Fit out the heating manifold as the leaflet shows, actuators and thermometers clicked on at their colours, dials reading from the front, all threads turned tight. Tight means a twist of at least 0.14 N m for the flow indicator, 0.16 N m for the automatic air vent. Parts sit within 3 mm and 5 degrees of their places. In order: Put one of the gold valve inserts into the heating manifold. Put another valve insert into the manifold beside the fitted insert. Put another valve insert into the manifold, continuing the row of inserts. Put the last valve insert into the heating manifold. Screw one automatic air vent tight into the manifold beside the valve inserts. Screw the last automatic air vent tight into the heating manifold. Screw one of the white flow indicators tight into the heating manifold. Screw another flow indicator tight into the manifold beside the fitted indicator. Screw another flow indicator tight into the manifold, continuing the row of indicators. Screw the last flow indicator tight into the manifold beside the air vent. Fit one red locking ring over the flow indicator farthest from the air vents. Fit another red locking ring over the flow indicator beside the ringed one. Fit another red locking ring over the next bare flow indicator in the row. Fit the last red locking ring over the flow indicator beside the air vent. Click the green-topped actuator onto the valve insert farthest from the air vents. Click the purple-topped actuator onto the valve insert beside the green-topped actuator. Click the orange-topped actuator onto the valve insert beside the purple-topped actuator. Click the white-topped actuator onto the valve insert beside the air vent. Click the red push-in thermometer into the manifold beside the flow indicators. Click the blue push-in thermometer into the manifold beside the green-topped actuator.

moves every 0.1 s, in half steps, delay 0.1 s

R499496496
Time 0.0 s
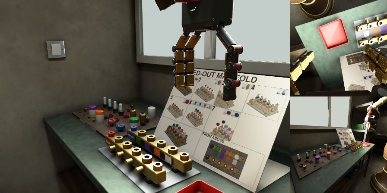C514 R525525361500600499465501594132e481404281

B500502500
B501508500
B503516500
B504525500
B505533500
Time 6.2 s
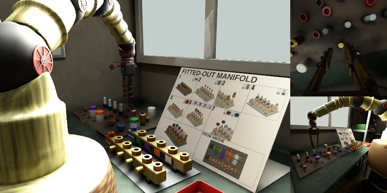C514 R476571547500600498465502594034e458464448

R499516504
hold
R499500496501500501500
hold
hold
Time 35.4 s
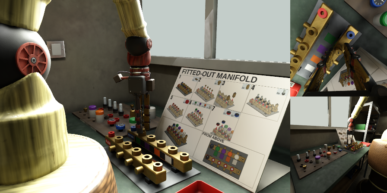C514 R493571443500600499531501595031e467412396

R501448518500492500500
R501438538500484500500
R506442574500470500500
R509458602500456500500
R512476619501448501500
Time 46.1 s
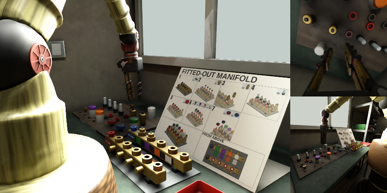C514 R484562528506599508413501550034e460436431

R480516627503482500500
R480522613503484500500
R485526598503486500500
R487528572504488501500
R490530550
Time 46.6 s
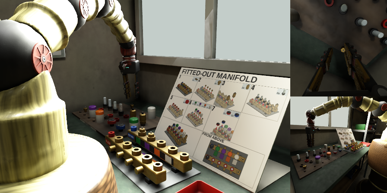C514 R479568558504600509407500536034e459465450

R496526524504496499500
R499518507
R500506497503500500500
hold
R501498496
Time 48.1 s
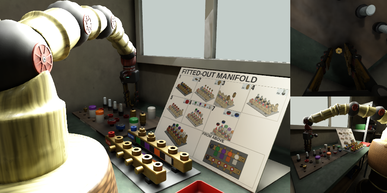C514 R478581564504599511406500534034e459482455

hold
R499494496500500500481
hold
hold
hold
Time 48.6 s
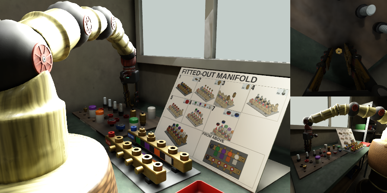C514 R478581564503599511406500534032e459482456

hold
hold
hold
hold
hold
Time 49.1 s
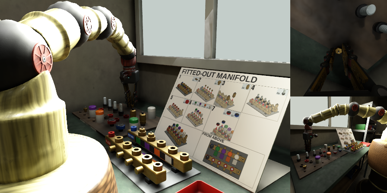C514 R478581564503599511406500534020e459482456

hold
R499482493
R499464490
R503440472
R508430446500498500500
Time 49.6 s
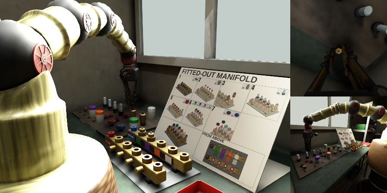C514 R479578564504599511406500534020e459479455

R514434421500496500500
R517450401497494500500
R521466388497494500500
R525474378497492500500
R525482370497492500500
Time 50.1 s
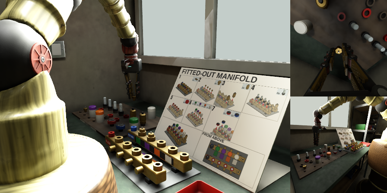C514 R483564540503599512405500530020e460449441

R525486367497492500500
R525488367497492500500
R527488368497492500500
R527490368497492500500
R525490367497492500500
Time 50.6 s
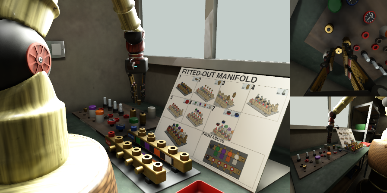C514 R490561506502599512403500522020e463428420

R525490367497492500500
R527488368499492499500
R527490368497492500500
R527490368497492500500
R527490368497492500500
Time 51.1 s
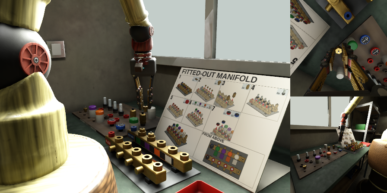C514 R497559471501599512401500515020e465415399

R527490368497492500500
R527494368499492499500
R527498368499492499500
R525504376497494500500
R522510390497494500500
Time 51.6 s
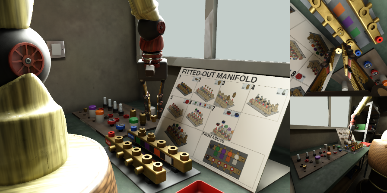C514 R504558437501599513400500508020e464407379

R520520412
R513526436497496497500
R507526462
R504520482
R501512493
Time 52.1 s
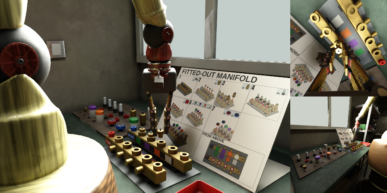C514 R508565419501599512400500504020e466407372

hold
hold
R500496497
R500500500501500501500
R501504501
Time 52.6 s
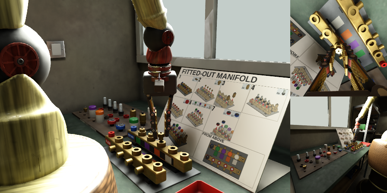C514 R508566419501599511400501504020e467408373

R500508500
R499510499
R497510497
R500510497
R500510497
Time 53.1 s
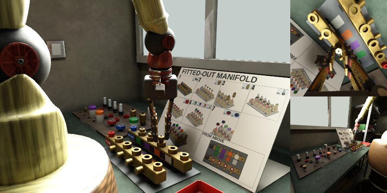C514 R508569420500599512400500504020e469409375

R500508497
hold
R497500497
hold
hold
R499500499500500500511
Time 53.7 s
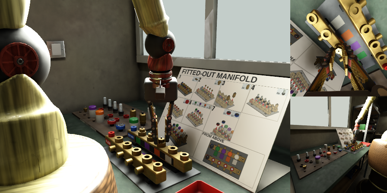C514 R508571420500599512400500504020e471410376

hold
hold
hold
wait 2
R499496496
hold
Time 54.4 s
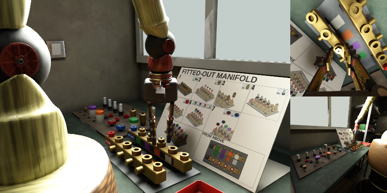C514 R508571420500599512400500504031e471411376

hold
hold
R499482499
R497464500500500500503
R487442513
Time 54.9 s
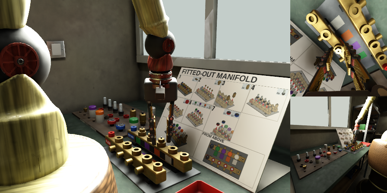C514 R508570420500599512400500504031e470410375

R473430533
R453434567503500500500
R435452591504498501500
R427472605
R425484609504498501500
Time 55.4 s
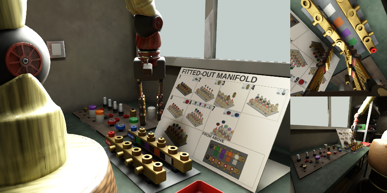C514 R499555432501599513400500504034e459404372

R421494608504498501500
R421496608507498501500
R421498608507496501500
R421500608506496503500
R421500608506498503500
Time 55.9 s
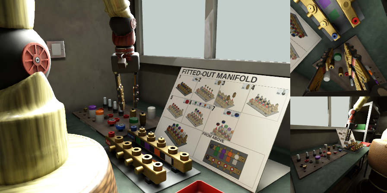C514 R480554461501599515400501502034e454407385

R422500609506498503500
R422498609506498503500
R422498609506498503500
R421500608507498501500
R421500608507498501500
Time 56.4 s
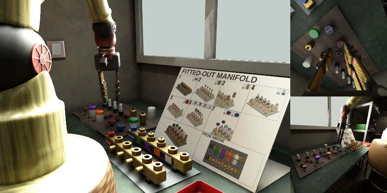C514 R460554490500598518400500501034e448413402

R421500608506498503500
R422500609504496501500
R422500609
R422500609504498501500
R422504609
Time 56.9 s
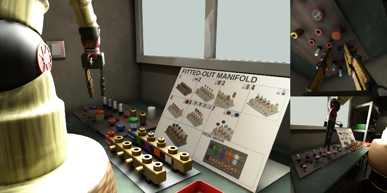C514 R439555519500598520400500498034e440424419

R425508606501498501500
R431514598
R438522585503498500500
R453528564504498501500
R468528541
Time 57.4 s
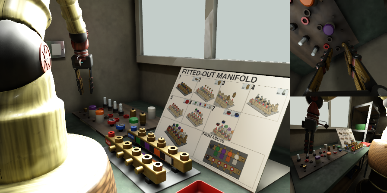C514 R421558546500598520400500497034e431443437

R484522521
R494518506
R499510499
hold
hold
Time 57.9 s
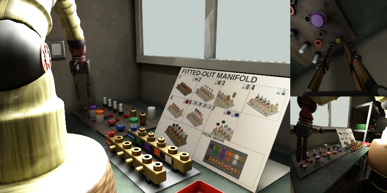C514 R416564553499598522400499497034e429451442

hold
R500508497
R501522496
R501534496
R500536497
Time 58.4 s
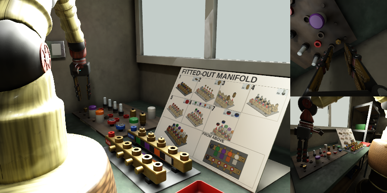C514 R417568553499598522400499497034e429452443

R500530497
R499518496
R499504496
hold
hold
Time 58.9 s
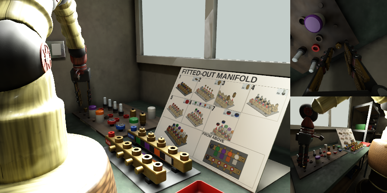C514 R417574553499598522400499497034e429455444

hold
R499506499
R499514499
R500522497
R500522497
R499520496
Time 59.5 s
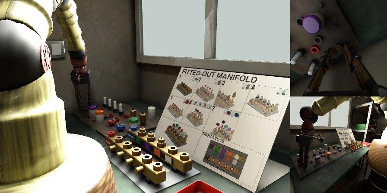C514 R417577553499598522400499497034e428457445

R499512496
hold
hold
R500494497500500500481
hold
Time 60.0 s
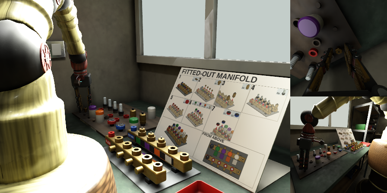C514 R417581553499598522400499497034e428459446

hold
hold
hold
hold
hold
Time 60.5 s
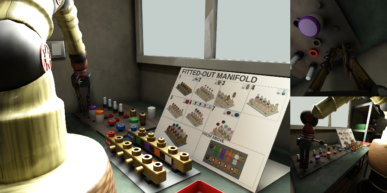C514 R417581553499598522400499497021e428459446

hold
hold
hold
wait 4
R499480496
R500462494
